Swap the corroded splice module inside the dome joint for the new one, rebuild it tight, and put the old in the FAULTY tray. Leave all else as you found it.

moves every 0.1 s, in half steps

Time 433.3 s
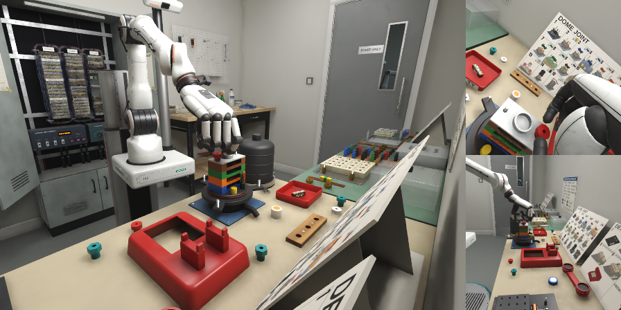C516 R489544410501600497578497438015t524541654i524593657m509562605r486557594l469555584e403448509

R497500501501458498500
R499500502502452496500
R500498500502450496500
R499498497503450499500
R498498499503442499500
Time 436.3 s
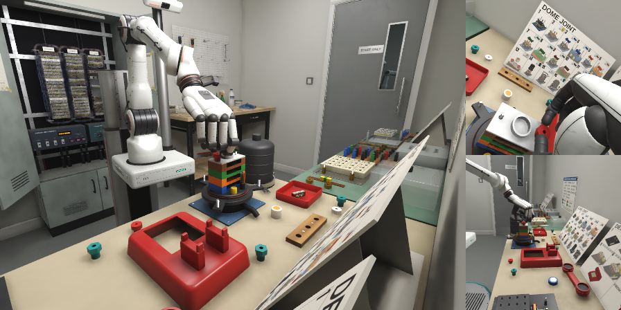C516 R489545410502600498563497423007t525546654i525587657m509562598r486558587l470557579e402448510

R496502503499538502500t501509496i502488494m500500498
R496502503499538502500
R495502504499540502500t500511496i502487494r500500499l501501499
R496502503499540502500
R496502503499540502500t501511496i503485493m500501499r500500498
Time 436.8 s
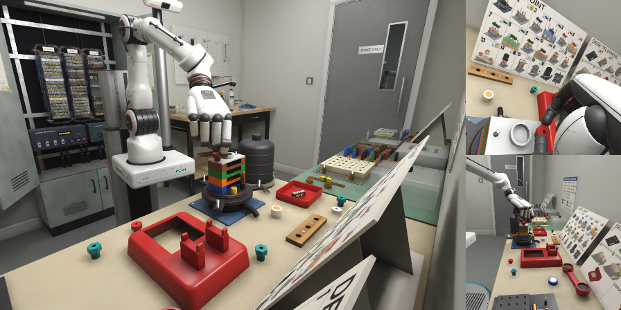C516 R489545410501600497532497405007t525546654i525587657m509562596r486559586l470557578e403448510

R496502503499542502500t501512495l500500499
R496502503499558502500t501513495i503484492m500501499
R496502503499578502500
R496502503499590502500t501514494i502483491m500500499r499501499l501500499
R497502501499594502500
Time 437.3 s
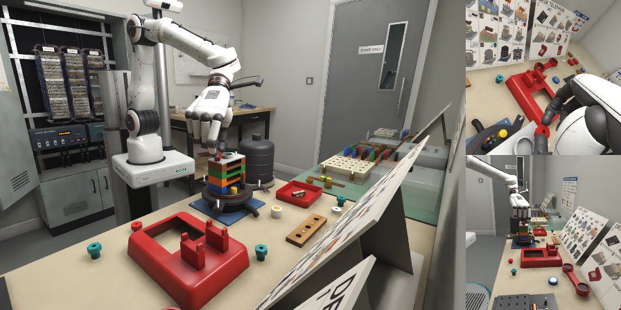C516 R489545410499600497467497406008t525546654i526587657m509563595r486559584l470557576e413450503

R499500502499592502500
R499500502501596503500t501516493i503482490m500500499r500501499l500501499
R497500501501596503500
R497500501501596503500t501517492i503480489m500500498r500501499
R497500501501596503500
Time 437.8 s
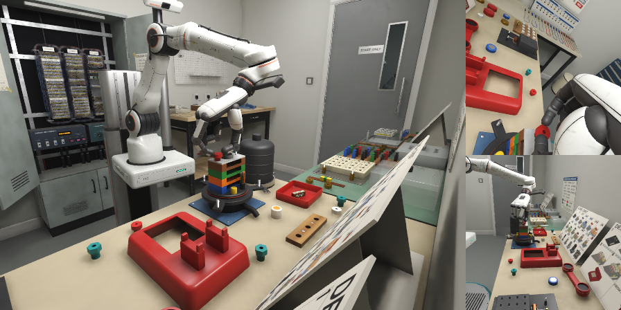C516 R489545410497600498409496459008t525546654i525587657m509563594r486560583l469558575e436460488

R499500502502578501500
R499500502500540500500t502519492i504479488m500500499r500500498l501500499
R498500504500510500500t501510496i502488494r500500499l500500499
R498498504t501501500i500499500m500500501r500500501l500500501
Rt501499500i500501500m500500501r500500501l500500501
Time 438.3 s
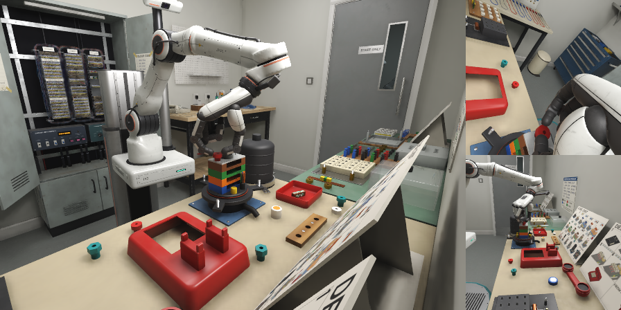C516 R489545410496600499400496493008t524546654i525587658m509563593r486560583l469558575e443466480

Rt501498500i500502500
Rt500497500i500503500
Rt500496500i500503500
R497498501i499505499m500499504r500499503l500500502
Rt500498500m500499508
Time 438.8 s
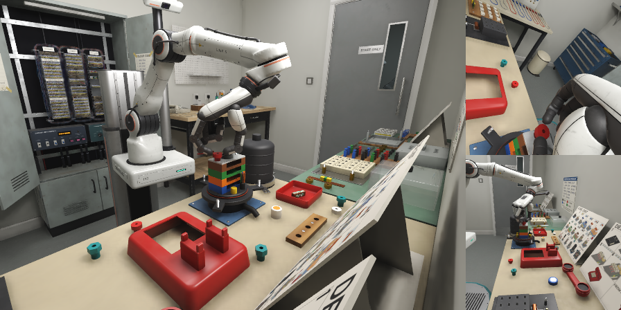C516 R489545410496600500400496493014t525541654i524592657m509562595r486559585l469558577e443466480

Ri500502499m500500508l501497505
R497498501500482500500m500500507r500500503l501497505
R497496501500444500500i500499500m500500505l501498505
R496494503501414498500r500500503
R496494503501402498500r500500503l501500503
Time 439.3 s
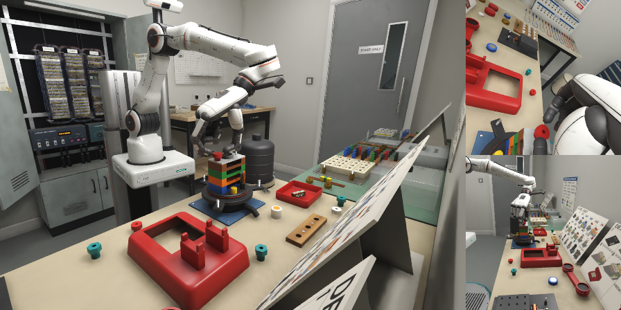C516 R489545410496600499414496449015t525541654i524593657m509562605r486559589l469555583e437460487

R497496501499402497500r500500503
R496498503499406497500
R496498503499406497500r500499502
R496498503499406497500
R496496503499416497500
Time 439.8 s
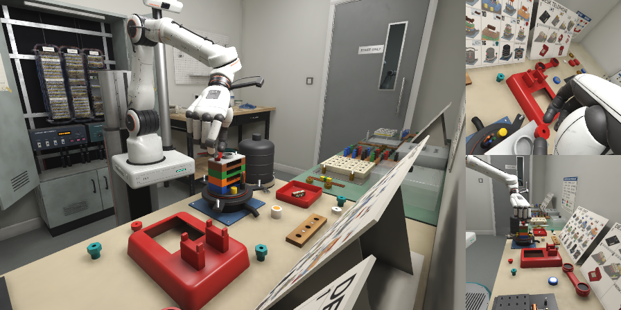C516 R489545410498600498476497403015t525541654i524593657m509562605r486558593l470555585e414450503

R496496503499422497500r500499501
R497498501500428496500
R497498501500442496500
R496496498498456495500
R497498501499462497500
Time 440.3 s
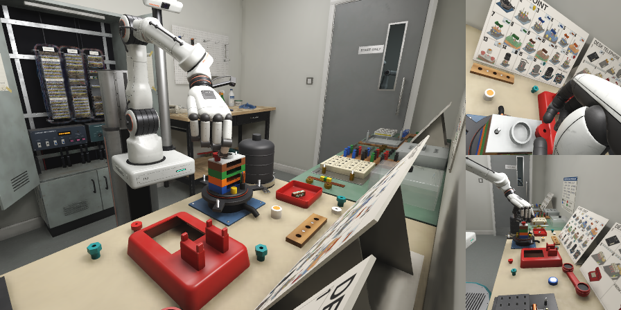C516 R489544410500600497539497408015t525541654i524593657m509562605r486557594l470555585e403448510

R498498499499464497500
R498500499501464498500
R496500498501464498500i500498500
R498500499499476497500t500505500i501495500
R498502499i501495500
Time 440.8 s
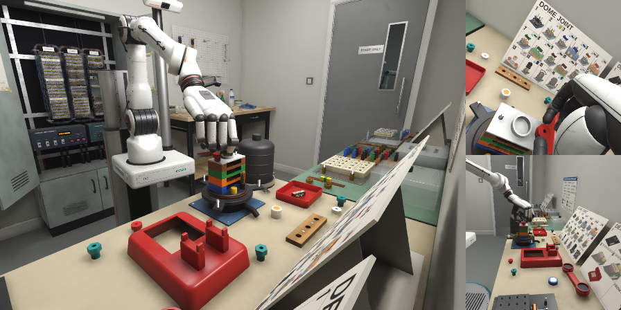C516 R489545410501600497563497423013t525542654i524591657m509562605r486557594l470555585e402448511

Ri501494500
R497500501i500500499
Rt500498500i500498499
R497500501500502500500t501508496i502488494m500500498r500500498l500501498
R497500501500512500500t502519491i504478489m500500495r500500496l501500496
R498500504502526501500t503524488i505474485r500500496l501501496
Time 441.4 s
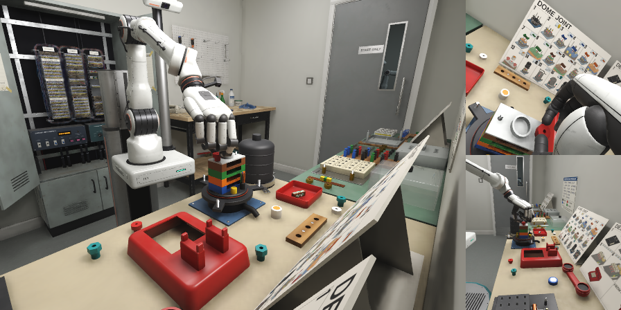C516 R489545410502600497561496420007t525546654i525587656m509562603r486557592l470556583e402448511

R498500504500536500500m500500495r500500496l501501496
R498500504500538500500t504525488i505473485m500500496r500500496l501501496
R498500504500538500500t504525487m500500496r500500496
R496500503499546502500m500500496r500501496l500501497
R496502503499556502500m500500496r499501496l500501497
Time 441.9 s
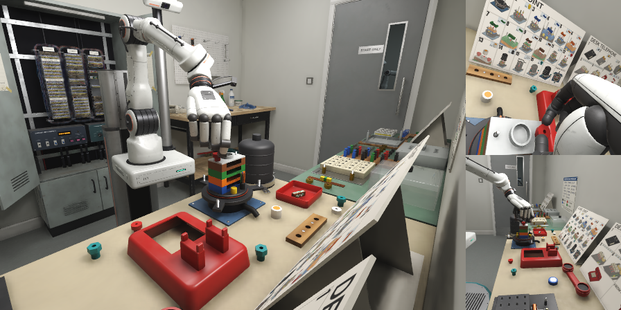C516 R489545410501600497528497404007t524546654i525587657m509562596r486557585l470557577e403448510

R496500503499562502500m500500496r499501496l500501497
R496500503499572502500m500500496r499501496l500501497
R496500503499584502500
R496500503499592502500m500502498r500502498l500501498
R496500503501592503500
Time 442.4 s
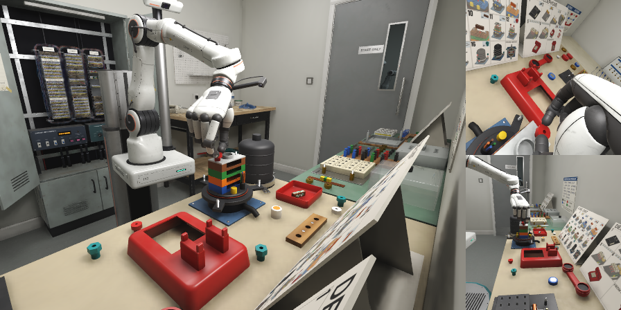C516 R489545410499600496459496409007t523546654i525587657m509562590r486559580l469559573e418451501

R496500503501562503500
Rm500501499r499502499
R495500504500506500500
hold
hold
